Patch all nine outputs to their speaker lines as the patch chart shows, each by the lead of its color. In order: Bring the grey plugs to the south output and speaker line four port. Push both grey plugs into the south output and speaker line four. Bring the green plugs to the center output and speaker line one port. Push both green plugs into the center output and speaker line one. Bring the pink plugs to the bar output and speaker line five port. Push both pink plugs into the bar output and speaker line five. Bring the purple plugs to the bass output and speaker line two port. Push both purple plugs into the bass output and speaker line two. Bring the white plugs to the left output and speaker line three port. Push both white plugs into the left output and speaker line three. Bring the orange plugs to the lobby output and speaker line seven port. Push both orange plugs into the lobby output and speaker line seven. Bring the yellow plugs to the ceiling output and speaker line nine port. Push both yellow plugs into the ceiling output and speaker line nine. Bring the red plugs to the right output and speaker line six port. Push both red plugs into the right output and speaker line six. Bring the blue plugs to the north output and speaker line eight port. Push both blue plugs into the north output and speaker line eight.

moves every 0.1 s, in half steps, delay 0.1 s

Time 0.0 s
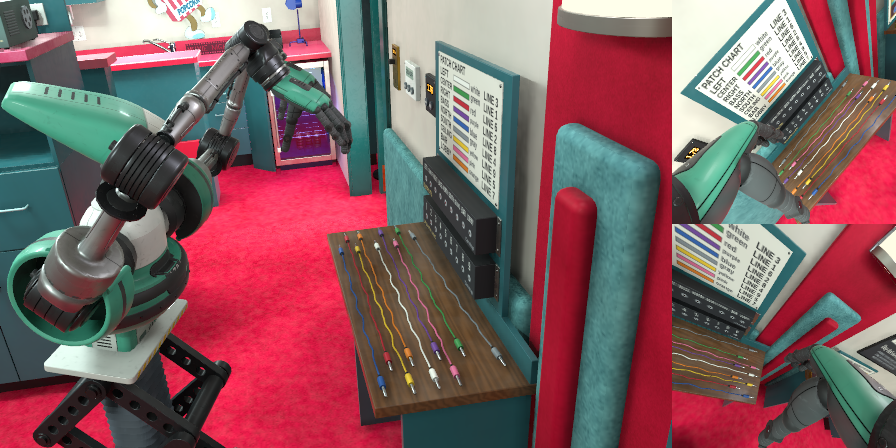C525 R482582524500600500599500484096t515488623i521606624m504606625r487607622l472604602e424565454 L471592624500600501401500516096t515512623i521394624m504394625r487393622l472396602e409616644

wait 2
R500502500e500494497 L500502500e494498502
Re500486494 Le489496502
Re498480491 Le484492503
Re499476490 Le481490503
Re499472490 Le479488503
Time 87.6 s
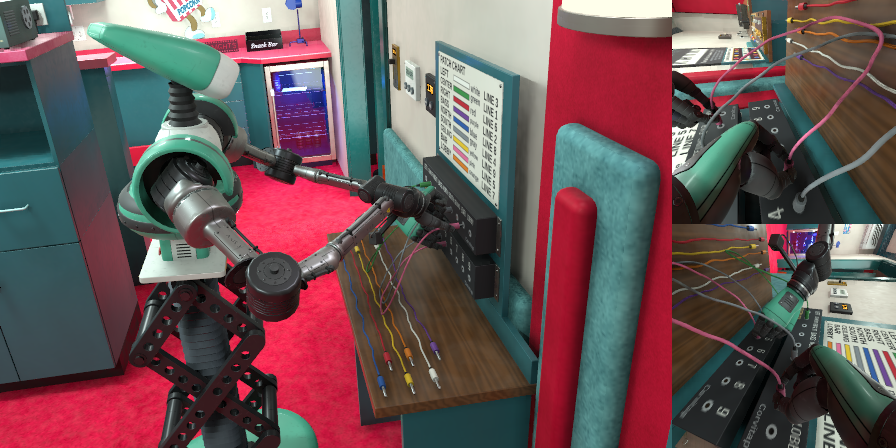C525 R551648563579561510487500599002t515534623i516559624m506544570r490540562l479539556e461630476 L551677599579561511487500599002t517465624i517443625m506455563r490457556l478458551e449642672

Rt500501500m500500501r500500501l500500501
Rt500500499i500500499
Ri500501500
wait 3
R503500500
R504502502
hold
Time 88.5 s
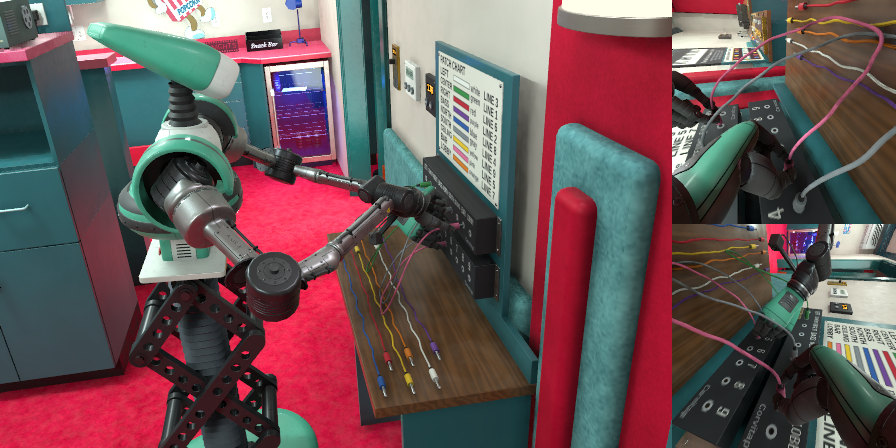C525 R551648563579561510487500599004t515533623i516561624m506544570r490540563l479540557e461630476 L551677599579561511487500599002t517465624i517443625m506455563r490457556l478458551e449642672

Ri500499499
Rt500496502i499502501m500500504r500500504l500500503
Ri499500502
hold
Ri500496500
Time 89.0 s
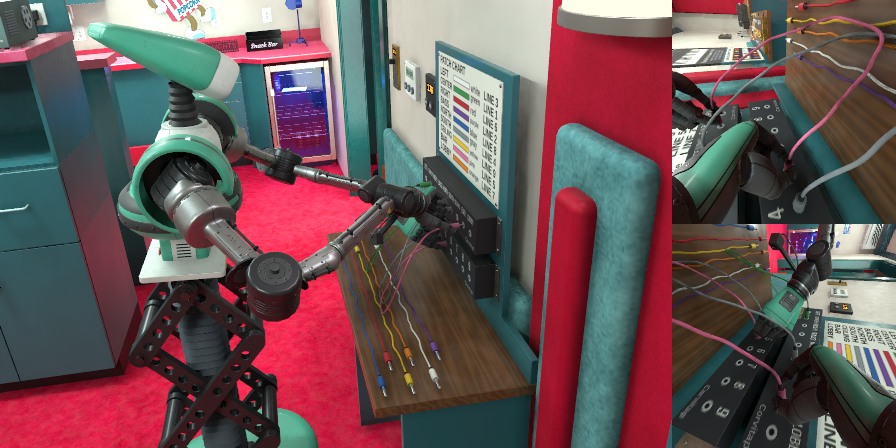C525 R552648563579561510487500599008t515529625i515562626m507544574r490540566l478539559e461630476 L551677599579561511487500599002t517465623i517443625m506455563r490457556l478458551e449642672

Ri501493500
Ri501493500
Ri501494500
Rt501512497i502490496m500500499r500500499l500500499
R502500499t502522493i504480491m500500497r500500497l500500497 L503502500500498500500
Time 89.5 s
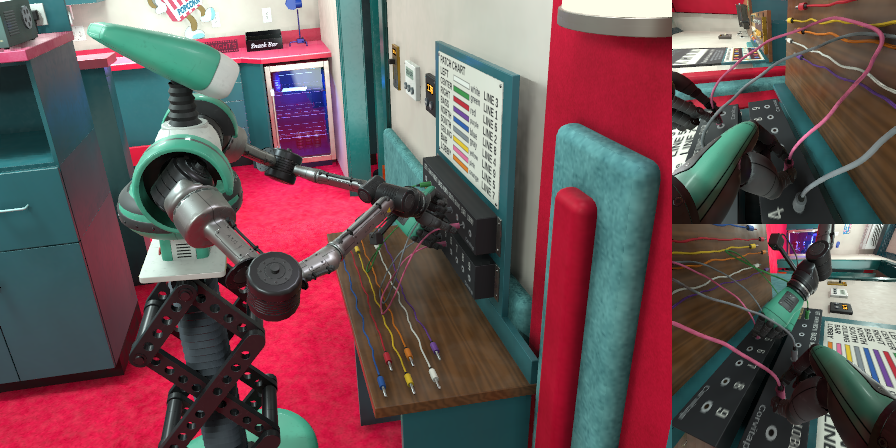C525 R551648564579561510487500599004t515530624i516556626m507544574r490540566l478540559e461630476 L551677599579560511487500599002t517465623i517443625m506455563r490457556l478458551e449642672

Rt503529488i505473485l501500497
Rt503526489m500500497r500500497
R503498500t503525490i499476487m500500497r500500497l501501498
R508492501500500500500t505521492i502480490m500500497l501500498
R516490500t505518494i502483492m500500497r500500497l500500498
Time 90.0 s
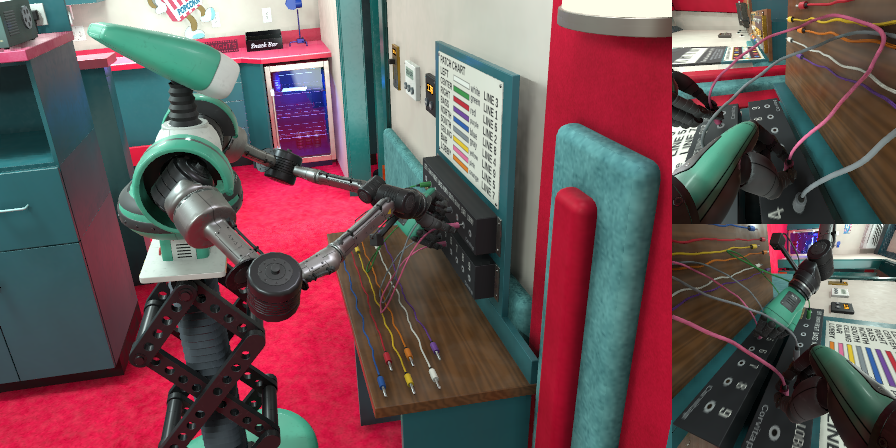C525 R552649563578562510487501599000t514536623i518552624m507544569r490540562l479540555e461630476 L551677599579560511486500599002t517465624i517443625m506455563r490457556l478458551e448642672

R520490499t505520492i503481491m500500497r500500497l500500498
R521488497t501521491i504480490m500500497l500500498
R523486496t499521491i504480489m500500497r500501497l500501498
R526486496i504479489m500500497l500501498
R524486498m500501498
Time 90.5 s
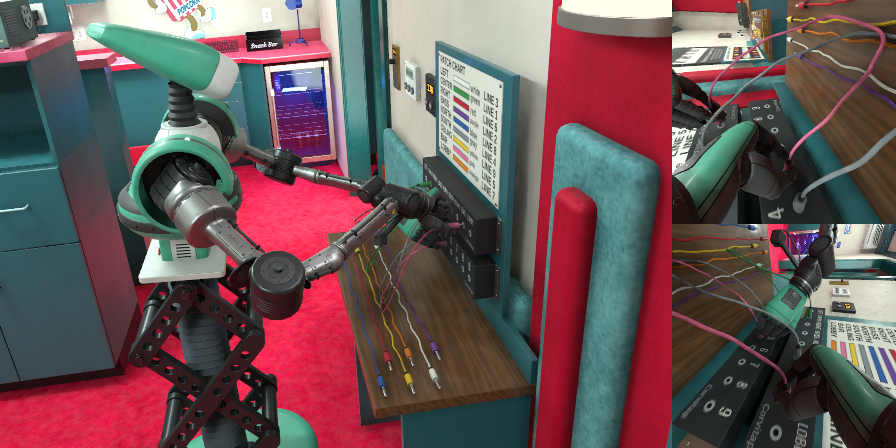C525 R554650564578562510486501599000t520541622i518549623m507544564r491541558l479541552e462630478 L551677599579560511486500599002t517465624i517443625m506455563r490457556l478458551e448642672

R521484497i504480489m500501498r499501499l500501499 Lt504474489
R519484497t498520491i504478488r499501499l500501499
hold
Rr500501499
R506484498t495502500i500497499m500499511r500499509l501497508
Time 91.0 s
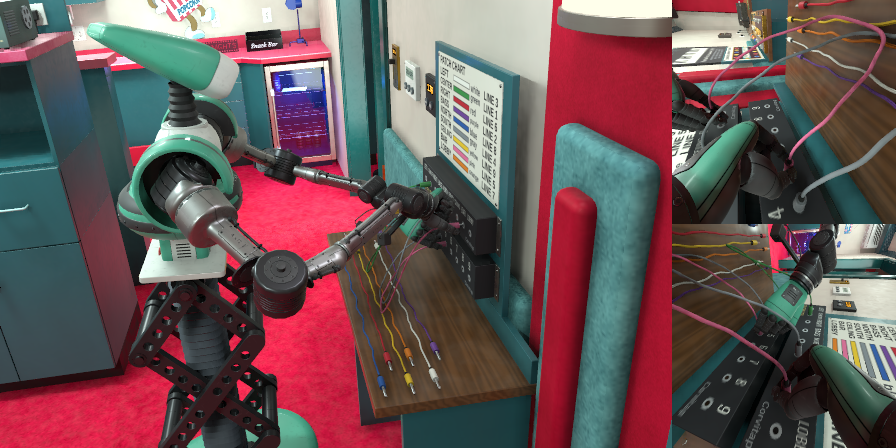C525 R555650564578562510486501599000t521541622i517550624m507545563r490542556l478542551e463631479 L551677599579560511486500599002t518465624i517443625m506455563r490457556l478458551e449642672

R500484500t496512496i502487494m500499508r500499507l501498506
R497486500t498522490i504478488m500500503r500500503l500499502
R497486500m500500497r500500497l500500498
Rt498522490r500500497l501501498
R503486500i504477488m500500497r500501497l501501498
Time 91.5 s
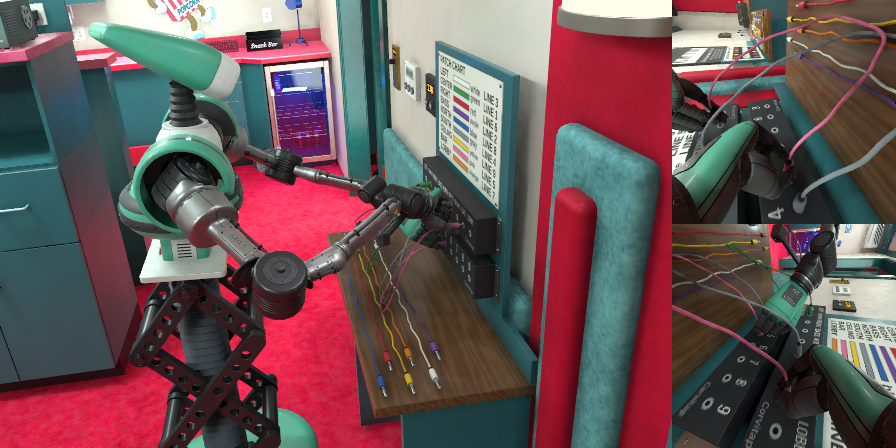C525 R555650564578562510487501599000t521542623i517551624m507544568r490541560l479540555e463631478 L551677599579561511486500599002t518465624i517443625m506455563r490457556l478458551e448642672

Rt498522490m500500497r500501497l500501498
Rt494498501i499501500m499500507r500499506l500499505
Rt495508497i501491496m500500506r500499505l500498505
Rt497519492i503481490m500500503r500500502l500499502
Rt498519492i503481491m500500497r500500498
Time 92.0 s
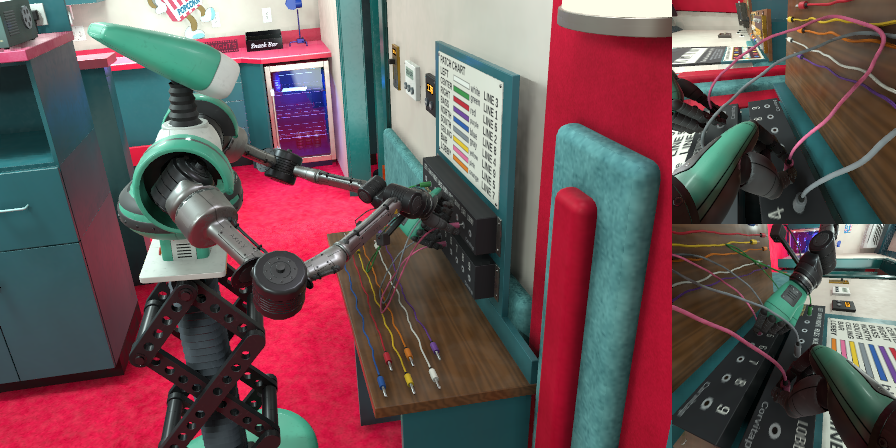C525 R555650564578562510487501599000t521541623i517552624m506544571r490541563l479539558e463631478 L551677599579561511486500599002t518465624i517443625m506455563r490457556l478458551e448642672

Rt499506498i501494498m500500498
Rt500498500i500501500r500499500
Rt499497500i499502500m500500501
Rt499497500i499502500
Rt498498500i499501499
